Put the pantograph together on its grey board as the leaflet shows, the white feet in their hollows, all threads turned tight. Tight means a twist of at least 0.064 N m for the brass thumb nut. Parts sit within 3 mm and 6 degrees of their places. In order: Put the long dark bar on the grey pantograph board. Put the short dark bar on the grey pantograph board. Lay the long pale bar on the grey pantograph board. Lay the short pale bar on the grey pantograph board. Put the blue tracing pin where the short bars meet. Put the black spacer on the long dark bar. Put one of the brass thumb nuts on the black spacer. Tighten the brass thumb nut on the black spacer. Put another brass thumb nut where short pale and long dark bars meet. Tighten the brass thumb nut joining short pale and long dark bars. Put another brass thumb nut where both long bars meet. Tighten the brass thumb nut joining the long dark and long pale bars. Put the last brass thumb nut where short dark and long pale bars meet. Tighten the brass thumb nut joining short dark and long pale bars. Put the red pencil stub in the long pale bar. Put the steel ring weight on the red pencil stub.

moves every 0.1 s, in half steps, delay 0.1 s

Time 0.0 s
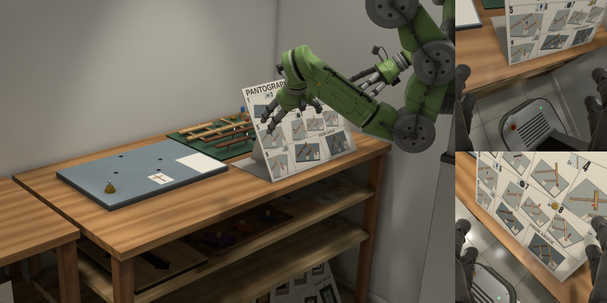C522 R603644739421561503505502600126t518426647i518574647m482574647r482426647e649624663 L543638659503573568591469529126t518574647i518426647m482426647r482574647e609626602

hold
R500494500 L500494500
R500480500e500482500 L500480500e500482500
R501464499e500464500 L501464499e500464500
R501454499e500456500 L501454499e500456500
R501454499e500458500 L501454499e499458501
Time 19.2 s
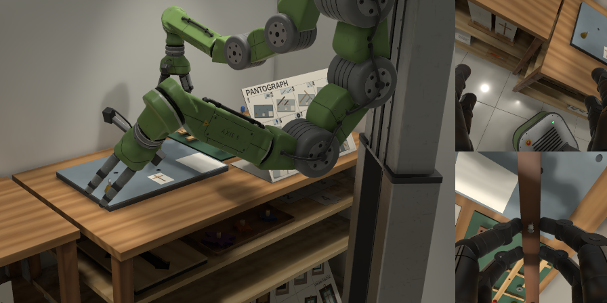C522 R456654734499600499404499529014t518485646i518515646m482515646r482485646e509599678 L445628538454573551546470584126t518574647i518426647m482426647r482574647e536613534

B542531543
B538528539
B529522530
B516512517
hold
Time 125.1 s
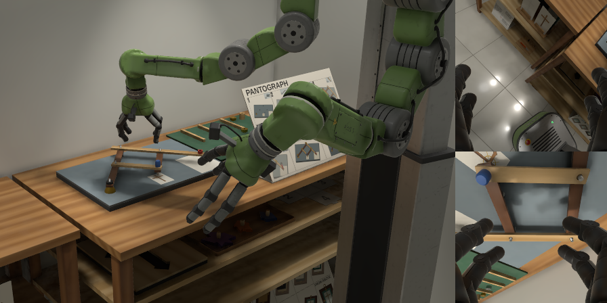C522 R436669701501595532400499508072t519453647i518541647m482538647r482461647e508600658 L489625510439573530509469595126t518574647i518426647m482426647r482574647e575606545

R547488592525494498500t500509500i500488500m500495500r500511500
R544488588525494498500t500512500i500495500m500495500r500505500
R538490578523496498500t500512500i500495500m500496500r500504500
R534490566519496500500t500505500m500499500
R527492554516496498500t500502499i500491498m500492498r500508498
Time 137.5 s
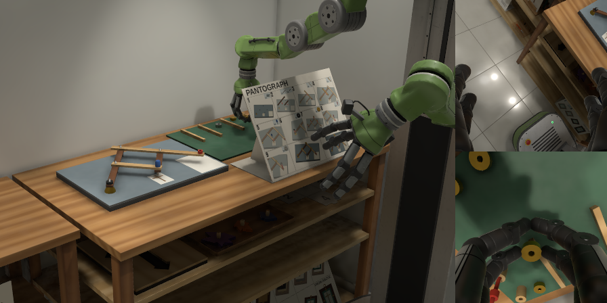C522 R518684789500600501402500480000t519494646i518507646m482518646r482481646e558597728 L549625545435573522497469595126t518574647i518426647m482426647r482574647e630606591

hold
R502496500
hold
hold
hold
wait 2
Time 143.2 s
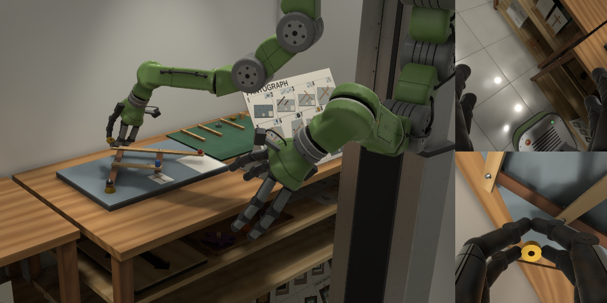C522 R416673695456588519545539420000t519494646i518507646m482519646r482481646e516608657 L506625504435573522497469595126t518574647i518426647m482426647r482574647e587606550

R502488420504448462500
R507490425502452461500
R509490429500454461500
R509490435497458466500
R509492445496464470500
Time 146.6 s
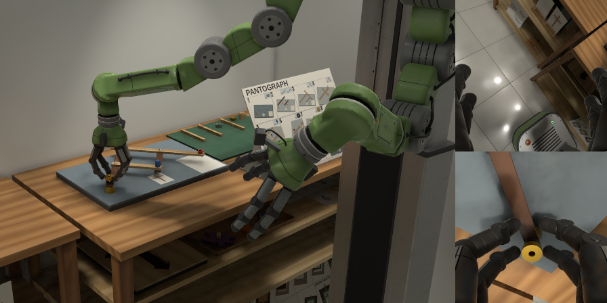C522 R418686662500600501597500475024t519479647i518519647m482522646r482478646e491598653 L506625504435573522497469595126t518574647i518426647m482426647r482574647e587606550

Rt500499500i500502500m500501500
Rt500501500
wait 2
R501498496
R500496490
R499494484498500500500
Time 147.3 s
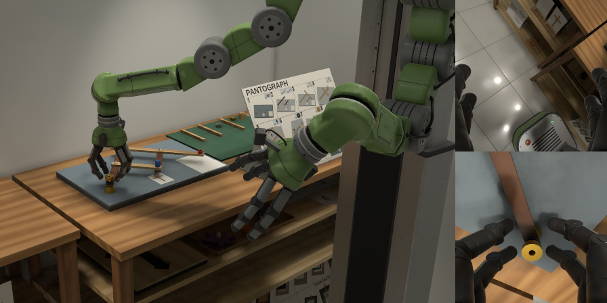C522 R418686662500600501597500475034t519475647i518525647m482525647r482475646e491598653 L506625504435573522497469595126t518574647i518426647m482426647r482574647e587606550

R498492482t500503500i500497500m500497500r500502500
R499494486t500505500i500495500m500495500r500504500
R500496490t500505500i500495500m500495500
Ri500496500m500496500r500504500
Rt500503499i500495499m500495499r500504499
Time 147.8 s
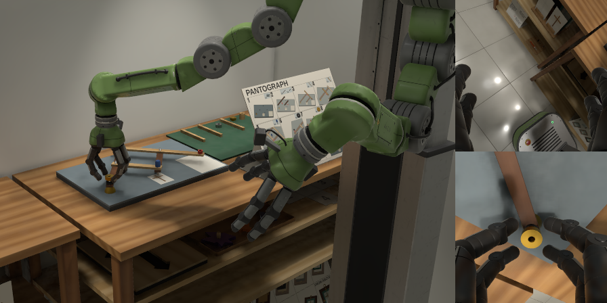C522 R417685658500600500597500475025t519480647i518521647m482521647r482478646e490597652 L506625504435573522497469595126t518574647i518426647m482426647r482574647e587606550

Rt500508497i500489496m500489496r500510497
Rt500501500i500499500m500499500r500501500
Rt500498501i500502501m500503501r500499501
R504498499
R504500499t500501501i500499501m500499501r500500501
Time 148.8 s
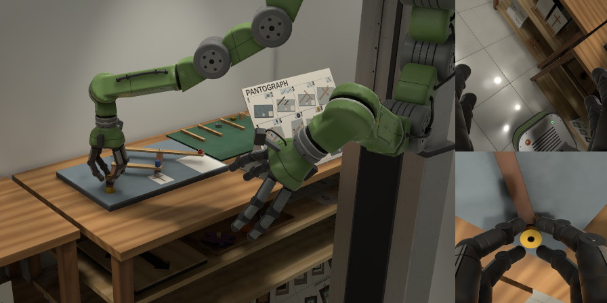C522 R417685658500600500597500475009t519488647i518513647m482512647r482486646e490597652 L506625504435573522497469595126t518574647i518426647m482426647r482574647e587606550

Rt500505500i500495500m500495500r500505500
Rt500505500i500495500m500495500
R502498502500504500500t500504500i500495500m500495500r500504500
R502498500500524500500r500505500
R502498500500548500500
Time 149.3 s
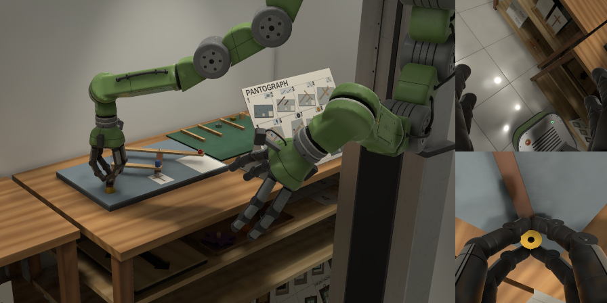C522 R417685658500600500596500472000t519494647i518507647m482506647r482491647e490597652 L506625504435573522497469595126t518574647i518426647m482426647r482574647e587606550

R502498500500576500500t500507497i500491496m500491496r500507497
R504498499500598500500t500517491i500477487m500477487r500520488
R504498499500608500500t500524485i500467478m500467478r500530480
R502498500500610502500t500527484i500464475m500464475r500533477
R502496500500608502500t500526484
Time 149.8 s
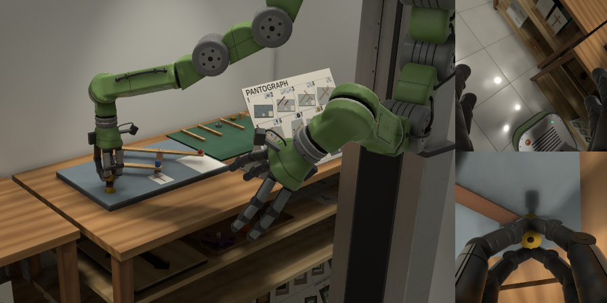C522 R417685658500600500544500410000t519495646i518505646m482504646r482494645e489595652 L506625504435573522497469595126t518574647i518426647m482426647r482574647e587606550

R502496500498608500500
R502496500498610500500
R502496500500610500500
R502496500500608500500
R504496499500608500500e498496500
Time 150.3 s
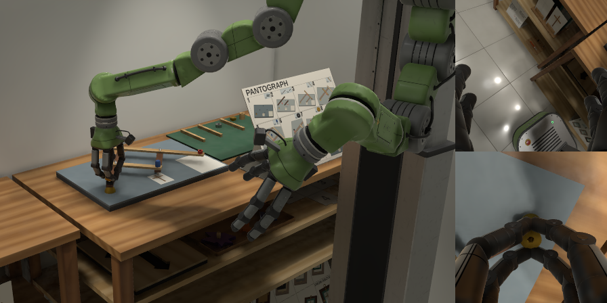C522 R417685658500600500445500416000t519496646i518505647m482504646r482494645e488593652 L506625504435573522497469595126t518574647i518426647m482426647r482574647e587606550

R504496501500610500500
R502496500500610500500
R504496499500610500500
R504496499500610502500
R504496499500610502500e502506500 Le500498498
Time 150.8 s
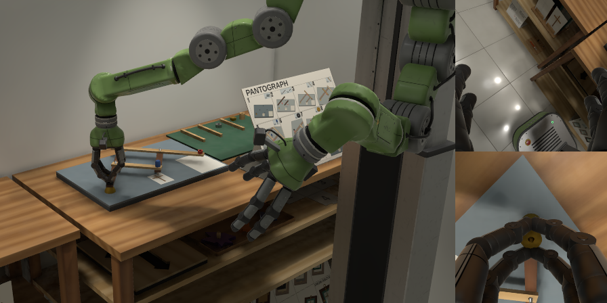C522 R417685658500600500400500505000t519496646i518505647m482504646r482494645e487591652 L506625504435573522497469595126t518574647i518426647m482426647r482574647e587606550

R504496499500608500500
R502496500500608500500
R502496500500608500500e498500500 Le498498498
R502496500500610500500
R502496500500610502500e500498500
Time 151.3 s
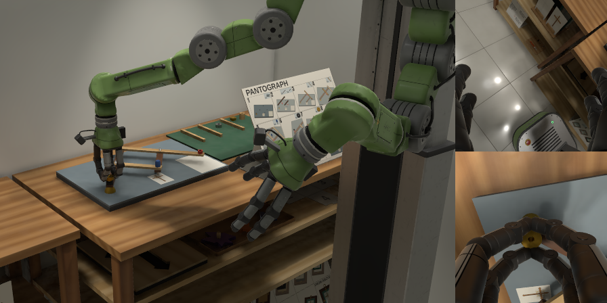C522 R417685658500600500453500588000t519496646i518505647m482504646r482494645e487591652 L506625504435573522497469595126t518574647i518426647m482426647r482574647e587606551

R504496499500610502500e502498500
R504496499500606500500e502508500 Le500496498
R502496500500586500500
R502496500500562500500t499524485i500465476m500466477r500532479
R502496500500534500500t499516490i500474484m500476484r500523486
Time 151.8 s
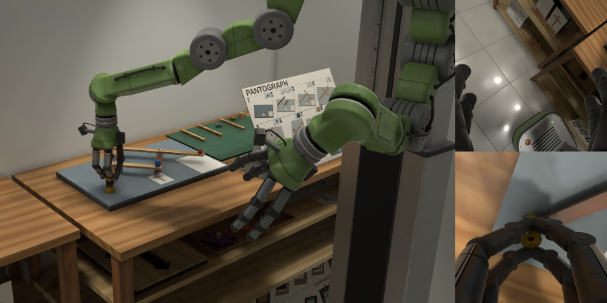C522 R417685658500600500542500591000t519496646i518505647m482504646r482494645e488591652 L506625504435573522497469595126t518574647i518426647m482426647r482574647e587605551

Rt500500497i500495495m500496495r500504496
Rt500489500i500510500m500511500r500490501
Rt500488501i500512501m500512501r500489502
Rr500490502
Ri500506501m500507501
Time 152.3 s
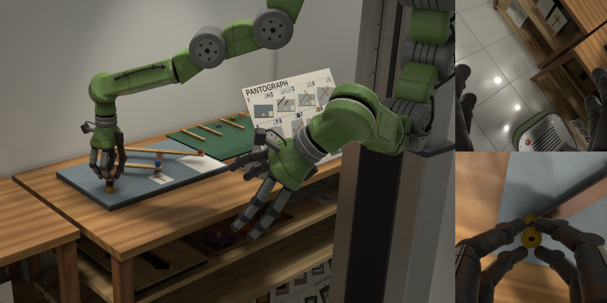C522 R417685658500600500550500587012t519485646i518513646m482513646r482486646e487591652 L506625504435573522497469595126t518574647i518426647m482426647r482574647e587605551

Rt500499500m500503500
R504498499500498500500
R504498499500484500500
R502496500500466502500
R502496500500438500500
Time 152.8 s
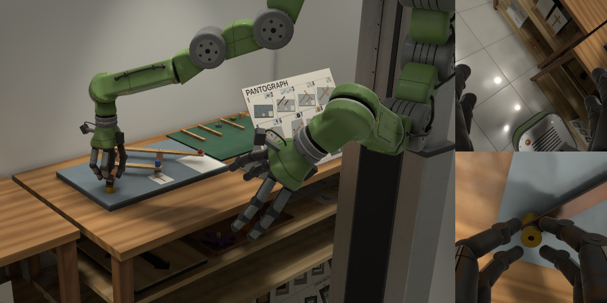C522 R417685658500600500542500591017t519483647i518517647m482517646r482483647e488591652 L506625504435573522497469595126t518574647i518426647m482426647r482574647e587605551

R504498499500412500500
R502498500500400500500
R502498502500398500500
R502498502500398500500
R504500501500398500500
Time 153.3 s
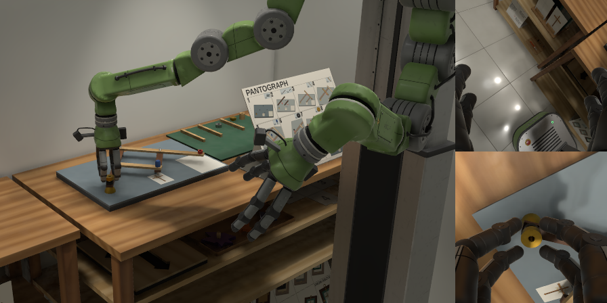C522 R417685658500600500459500591017t519483647i518517647m482517646r482483647e488593652 L506625504435573522497469595126t518574647i518426647m482426647r482574647e587605551

R502498500500398500500
R504498499500398500500
R502496500500398500500
R502498500500400500500
R502498500500400500500
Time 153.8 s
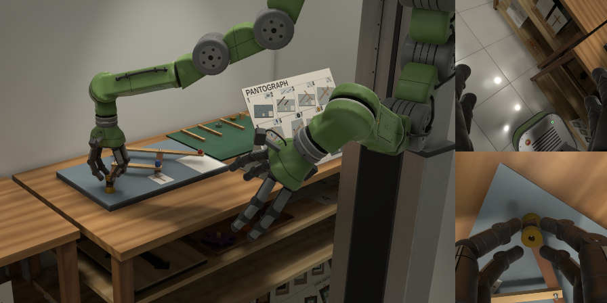C522 R417685658500600500402500518017t519483647i518517647m482517646r482483647e489595652 L506625504435573522497469595126t518574647i518426647m482426647r482574647e587605551

R502498500500398500500
R502498500500398500500
R502498500500398500500
R502498502500398500500
R502498502500398500500
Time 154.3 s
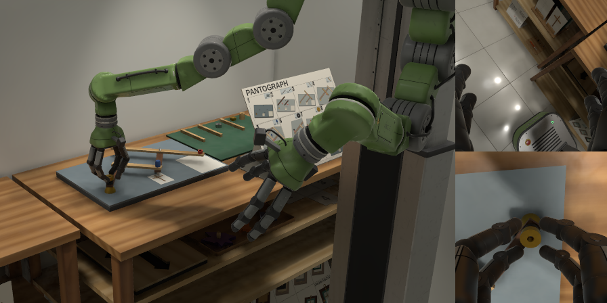C522 R417685658500600500429500429017t519483647i518517647m482517646r482483647e490597652 L506625504435573522497469595126t518574647i518426647m482426647r482574647e587605551

R502498500500400500500
R502498500500398500500
R502498500500398500500
R502498500500398500500
R504498499500398500500
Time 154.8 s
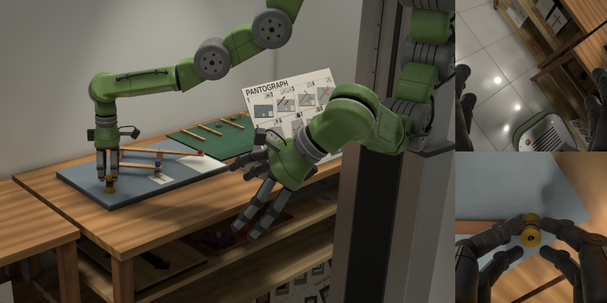C522 R417685658500600500518500402017t519483647i518517647m482517646r482483647e490598652 L506625504435573522497469595126t518574647i518426647m482426647r482574647e587605551

R502496500500398500500
R504498499500398500500
R502498500500402502500
R502498502500422502500
R502498502500442500500
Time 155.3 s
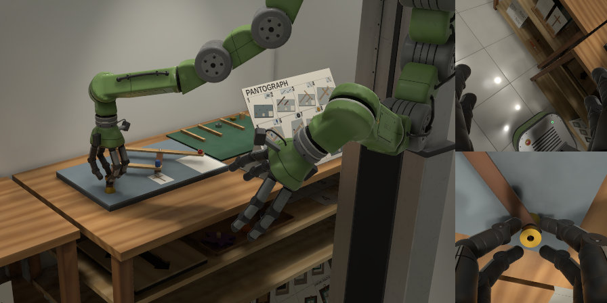C522 R417685658500600500590500456017t519483647i518517647m482517646r482483647e491600652 L506625504435573522497469595126t518574647i518426647m482426647r482574647e587605551

R502498500500470500500
R502498500500490500500
hold
hold
R502500500
Rt500503500i500497500m500498500r500503500
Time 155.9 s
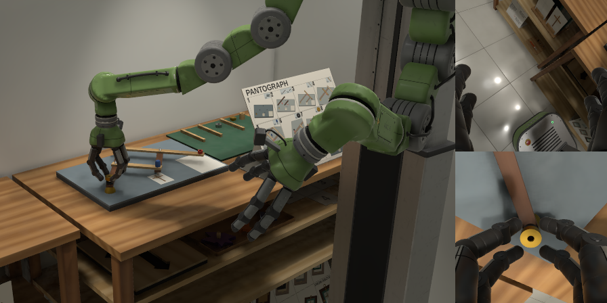C522 R417685658500600500597500475017t519483647i518517647m482517646r482483647e491600652 L506625504435573522497469595126t518574647i518426647m482426647r482574647e587605551

R502500500t500505500i500494500m500496500r500505500
Rt500505500m500496500r500505500
Rt500505500i500494500m500495500r500505500
Rt500505500i500494500m500495500r500505500
Rt500505500i500494500m500495500r500505500
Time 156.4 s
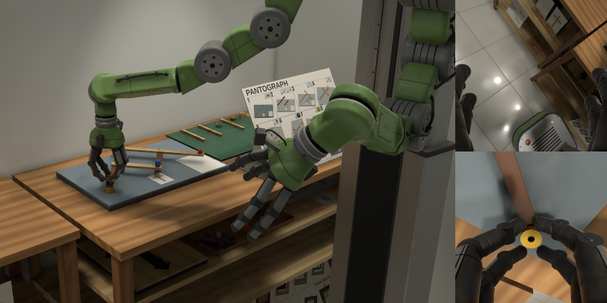C522 R417685658500600500597500475007t519489647i518511647m482513646r482488647e491600652 L506625504435573522497469595126t518574647i518426647m482426647r482574647e587605551

Rt500505500i500494500m500495500r500505500
Rt500504500m500495500r500505500
Rm500495500r500504500
Rt500508496i500487494m500490496r500511495
Rt500513494i500481490m500483492r500518491
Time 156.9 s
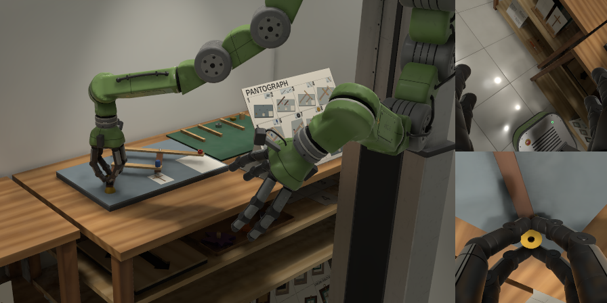C522 R417685658500600500597500475000t519494647i518506648m482506647r482494647e491600652 L506625504435573522497469595126t518574647i518426647m482426647r482574647e587605551

Rt500514493i500480489m500483491
R502498500500504500500t500517491i500475486m500478487r500523487
R502498500500524500500t500519489i500472483m500475485r500526484
R502498500500548502500
R502496500500576502500
R502496500500598500500t500520489i500471482m500474484r500527484
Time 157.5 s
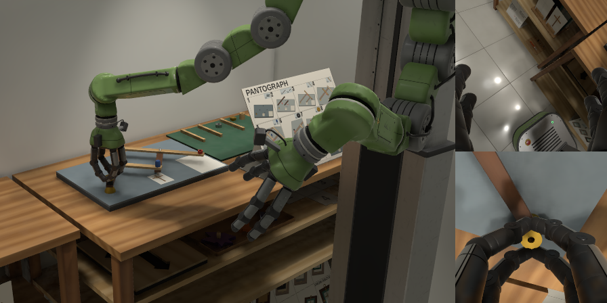C522 R417685658500600500587500451000t519495646i518505647m482505646r482495646e491600652 L506625504435573522497469595126t518574647i518426647m482426647r482574647e587605551

R502498500500606500500t499522487i500468479m500471481r500530481
R502496500500608500500t499524485i500465475m500468478r500533477
R502496500500610500500t499525484i500464474m500466476r500534476
R502498500500610500500m500467477
R502498500500610500500
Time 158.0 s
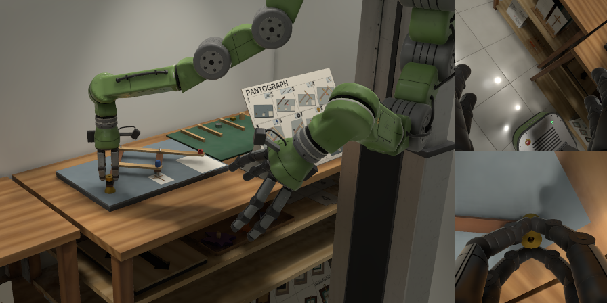C522 R417685658500600500505500400000t518496646i518505647m482505646r482496646e490598652 L506625504435573522497469595126t518574647i518426647m482426647r482574647e587605551

R502496500500610500500
R502496500500610502500
R502496500500608502500
R502496500498608500500
R502496500498610500500
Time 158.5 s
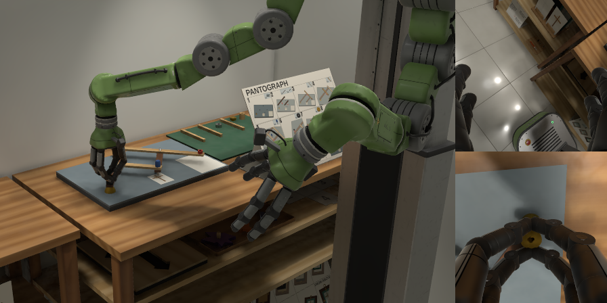C522 R417685658500600500417500445000t518496646i518505647m482505646r482496646e489595652 L506625504435573522497469595126t518574647i518426647m482426647r482574647e587605551

R502496500500610500500
R502496500500608500500
R502496500500608500500
R502496500500610502500
R502496500500610502500
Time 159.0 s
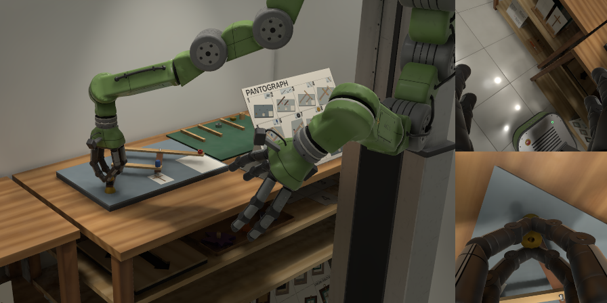C522 R417685658500600500410500544000t518496646i518505647m482505646r482496646e488592652 L506625504435573522497469595126t518574647i518426647m482426647r482574647e587605551

R504496499500608500500
R502496500500608500500
R502498500500610500500
R502496500500610500500
R502496500500606500500
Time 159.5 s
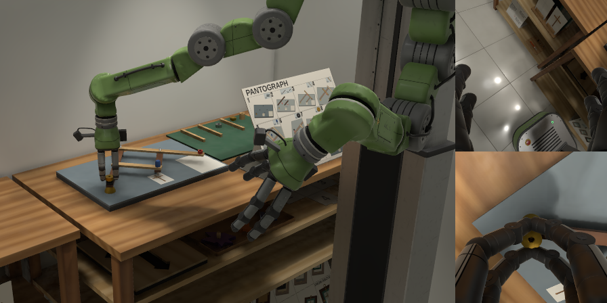C522 R417685658500600500493500600000t518496646i518505647m482505646r482496646e487589652 L506625504435573522497469595126t518574647i518426647m482426647r482574647e587605551

R502496500500586500500
R502496500500560500500t500524485i500464475r500533477
R502496500500532500500t500516490i500474483m500476485r500524485
Rt500500497i500494495m500495496r500504496
R502496500500502502500t500489500i500510499m500510500r500489500
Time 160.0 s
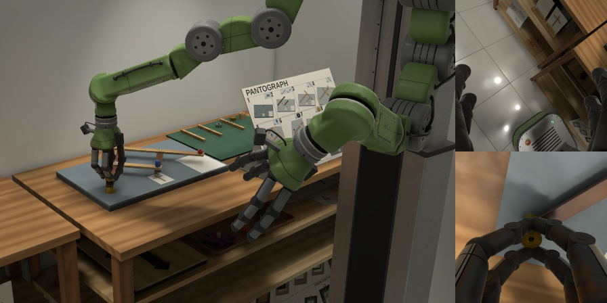C522 R417685658500600500549500587000t519495646i518505647m482506646r482496646e485586652 L506625504435573522497469595126t518574647i518426647m482426647r482574647e587605551

Rt500488501i500512500m500511501r500488501
hold
Rm500506501r500494501
hold
R504500499500496500500
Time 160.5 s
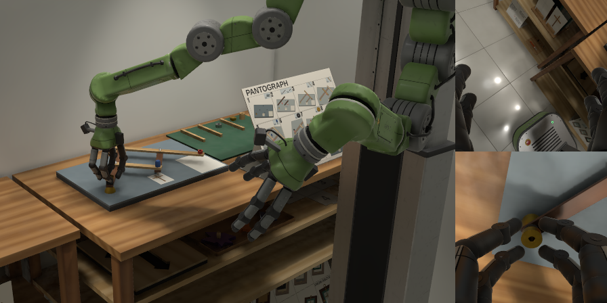C522 R417685658500600500550500587017t519483647i518517646m482516647r482484647e485586652 L506625504435573522497469595126t518574647i518426647m482426647r482574647e587605551

R504498499500484500500
R504496501500466500500
R502496502500438500500
R502498500500412500500
R502498500500400500500
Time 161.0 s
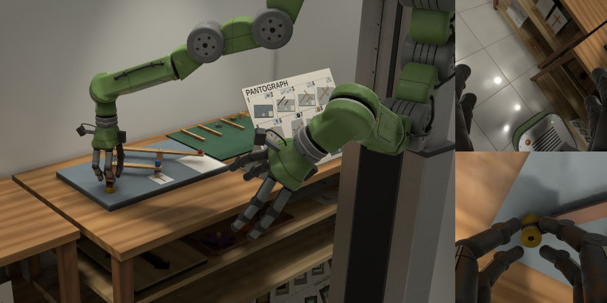C522 R417685658500600500516500599018t519483647i518517646m482517647r482483647e486587652 L506625504435573522497469595126t518574647i518426647m482426647r482574647e587605551

R504498499500398500500
R502498500500398500500
R502498502500398500500
R502498500500398500500
R504498499500398500500
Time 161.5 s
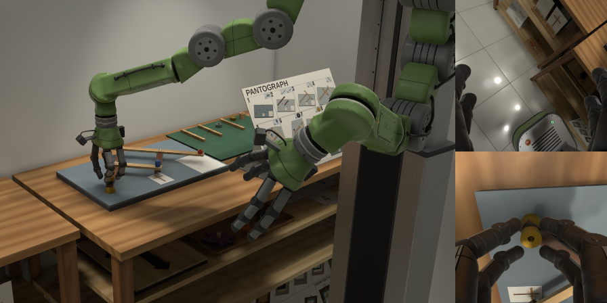C522 R417685658500600500427500569018t519483647i518517646m482517647r482483647e487590652 L506625504435573522497469595126t518574647i518426647m482426647r482574647e587605551

R502498500500398500500
R502498500500398500500
R502496500500398500500
R504498501500398500500
R502498502500398500500
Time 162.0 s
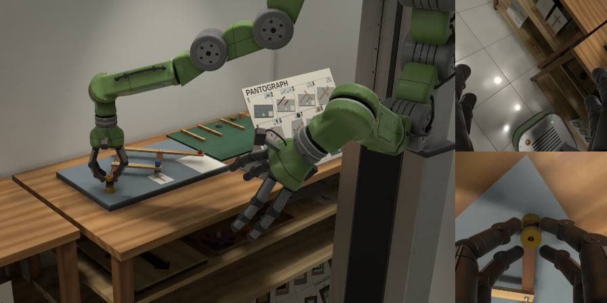C522 R417685658500600500402500479018t519483647i518517646m482517647r482483647e488592652 L506625504435573522497469595126t518574647i518426647m482426647r482574647e587605551

R502498500500400500500
R502498500500400500500
R502498500500398500500
R502498500500398500500
R502498500500398500500
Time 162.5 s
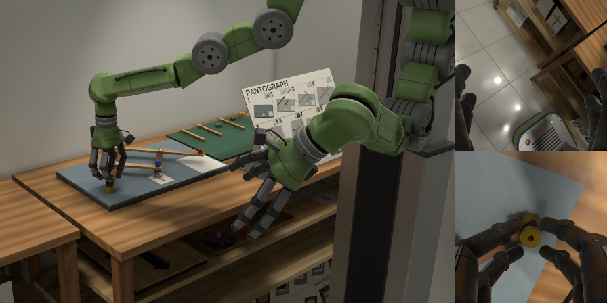C522 R417685658500600500461500408018t519483647i518517646m482517647r482483647e489594652 L506625504435573522497469595126t518574647i518426647m482426647r482574647e587605551

R502498500500398500500
R502498500500398500500
R502498500500398500500
R502498500500398500500
R504498501500398500500
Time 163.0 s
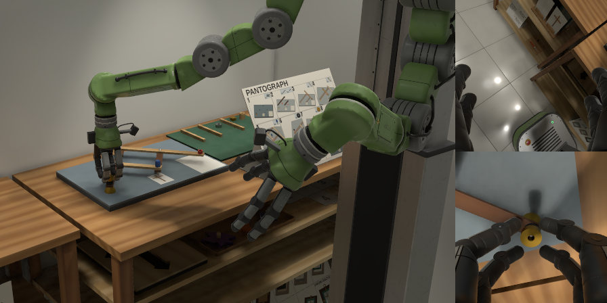C522 R417685658500600500555500416018t519483647i518517646m482517647r482483647e489596652 L506625504435573522497469595126t518574647i518426647m482426647r482574647e587605551

R504498501500402500500
R504498499500420500500
R502498500500444502500
R502498500500470502500
R502498500500490500500
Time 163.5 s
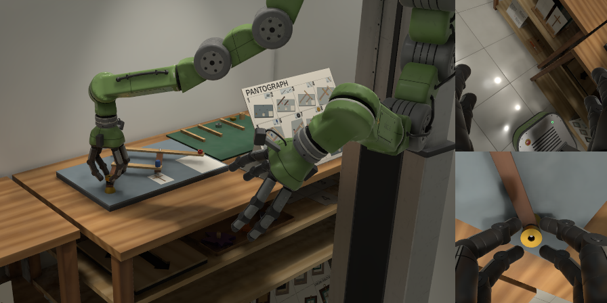C522 R417685658500600500596500474018t519483647i518517646m482517647r482483647e490598652 L506625504435573522497469595126t518574647i518426647m482426647r482574647e587605551

R502498500
hold
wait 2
R502498502
R502500502t500503500i500498500m500497500r500503500
Rt500505500i500495500m500495500r500505500
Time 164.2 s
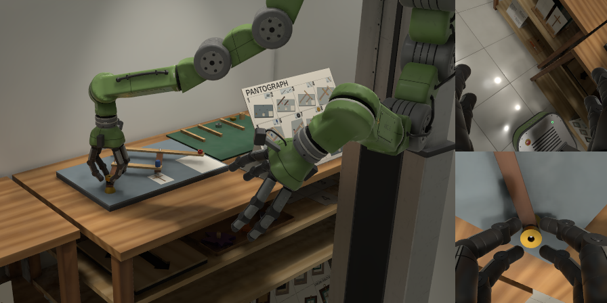C522 R417685658500600500597500475018t519483647i518517646m482517647r482483647e490598652 L506625504435573522497469595126t518574647i518426647m482426647r482574647e587605551

Rt500505500r500505500
Rt500505500i500495500m500495500r500505500
Rt500505500i500495500m500495500r500505500
Rt500505500i500495500m500495500r500505500
Rt500505500i500495500m500495500r500505500
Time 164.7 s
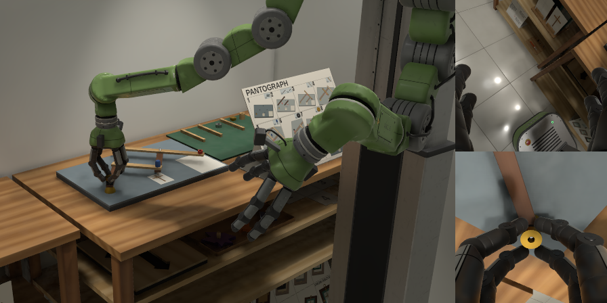C522 R417685658500600500597500475004t519491647i518511647m482510647r482490647e490598652 L506625504435573522497469595126t518574647i518426647m482426647r482574647e587605551

Rt500505500i500495500m500495500r500505500
R502498500500504500500t500504499i500494498m500494498r500506498
R502498500500524500500t500511494i500484492m500484492r500516492
R502498500500548500500t500517491i500476487m500476487r500524487
R502498500500576500500t500519489i500473484m500473484r500527484
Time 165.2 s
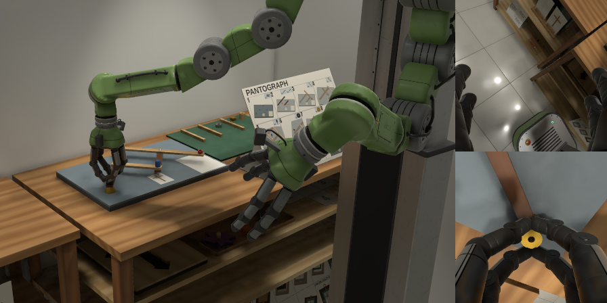C522 R417685658500600500593500463000t519495646i518506646m482506646r482495646e490598652 L506625504435573522497469595126t518574647i518426647m482426647r482574647e587605551

R502496500500598500500t500520489i500472483m500472483r500528483
R504496499500606502500t500522488i500470481m500470481r500530481
R504498499500608502500t500524486i500467478m500467478r500533478
R502498500500608500500t500525484i500465476m500465476r500534476
R502496500498610500500
